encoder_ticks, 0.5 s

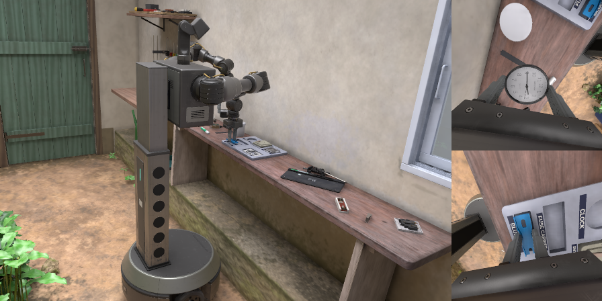R joints 93 -17 -112 85 -68 5 102, 418 99 848, 0 0 -100, 100 2 0, 23. L joints 113 44 -122 108 -70 11 73, 501 340 958, 0 0 -100, -98 -20 0, 82. Torso joints 729. Base. Camera -716 -1680 1516, 49 80 -33, 86 -51 6
3104,1849,773,3013,1278,2104,3206,23,3338,2546,658,3280,1249,2175,2881,82,729,0,0,2048

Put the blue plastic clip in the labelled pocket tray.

3109,1846,754,3012,1299,2111,3209,18,3338,2545,659,3280,1248,2175,2883,76,729,0,0,2048
